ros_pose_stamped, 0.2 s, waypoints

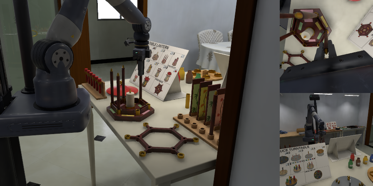R 416 261 178, 0 0 -100, 47 88 0, 13. Base. Camera 216 -892 483, 16 93 -33, 99 -16 1
pose: {position: {x: 0.4161, y: 0.2608, z: 0.1781}, orientation: {x: -0.244, y: -0.970, z: 0.001, w: 0.002}}
gripper: {position: 0.0130}
base: {forward: 0.0000, left: 0.0000, turn_left: 0.000}

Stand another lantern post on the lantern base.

pose: {position: {x: 0.4162, y: 0.2609, z: 0.1785}, orientation: {x: -0.244, y: -0.970, z: -0.002, w: -0.001}}
gripper: {position: 0.0300}
base: {forward: 0.0004, left: -0.0005, turn_left: 0.000}
